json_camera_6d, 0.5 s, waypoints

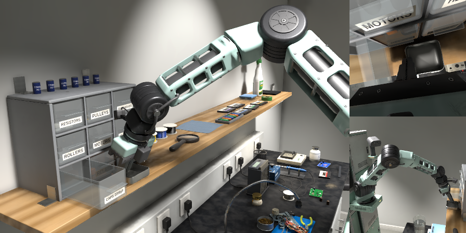R -139 150 864, -36 82 45, 56 -20 81, 2. Camera 360, -2 -97 -23
{"arm": {"position": [-0.139, 0.150, 0.864], "rotation": [-0.749, -0.541, 0.382, 0.555, -0.198, 0.808], "gripper": 0.002}}

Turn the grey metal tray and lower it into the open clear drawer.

{"arm": {"position": [-0.128, 0.087, 0.806], "rotation": [-0.892, -0.453, 0.006, 0.125, -0.232, 0.965], "gripper": 0.000}}
